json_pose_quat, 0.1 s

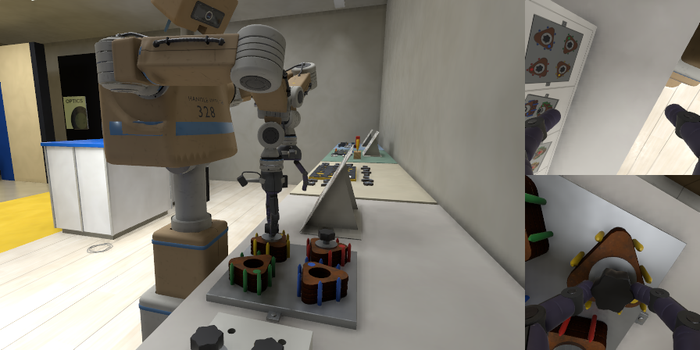R 295 -95 91, 1 0 -100, -39 92 0, 32, tips 0 -24 146, 0 24 146. L 277 186 135, 0 0 -100, -92 -40 0, 102, tips 0 60 146, 0 -59 147. Base. Camera 484 -810 352, -28 94 -17, 96 29 0
{"right": {"position": [0.295, -0.095, 0.091], "rotation": [0.003, -0.200, 0.980, -0.001], "gripper": 0.032, "thumb": [0.000, -0.024, 0.146], "index": [0.000, 0.024, 0.146]}, "left": {"position": [0.277, 0.186, 0.135], "rotation": [0.002, 0.836, -0.549, 0.001], "gripper": 0.102, "thumb": [0.000, 0.060, 0.146], "index": [0.000, -0.059, 0.147]}, "base": [0.000, 0.000, 0.000]}

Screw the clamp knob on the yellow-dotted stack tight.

{"right": {"position": [0.294, -0.096, 0.092], "rotation": [0.000, 0.048, 0.999, -0.001], "gripper": 0.017, "thumb": [0.000, -0.002, 0.137], "index": [0.000, -0.008, 0.131]}, "left": {"position": [0.277, 0.185, 0.135], "index": [0.000, -0.060, 0.147]}}
